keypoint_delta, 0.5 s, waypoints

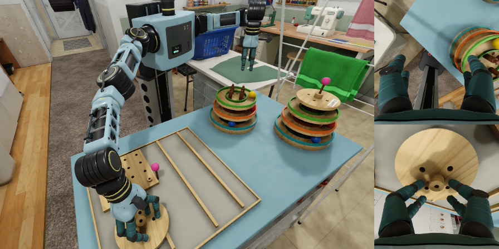R -127 503 201, 28 95 -12, 41 0 91, 44, tips 18 -30 131, 19 30 131, -19 29 131, -19 -30 131. L 287 331 881, 0 100 0, -23 0 -97, 112, tips 19 66 131, 19 -66 131, -19 -66 131, -19 66 131. Base. Camera 555, -2 63 77, 100 3 0

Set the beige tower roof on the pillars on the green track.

R501501500512500530485500469t500511500i500490500m500487500r500513500 L500500500 B500500500
